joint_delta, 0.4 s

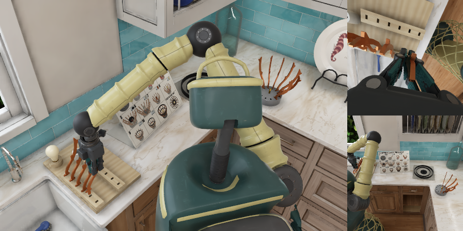R joints 134 -13 74 107 -50 -57 157, 382 346 176, 0 1 -100, -82 -57 -1, 5. Torso joints 674. Base. Camera -445 258 1143, 72 -19 -66, -24 -97 1

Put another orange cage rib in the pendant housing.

R507508511496512484493495 B500500500
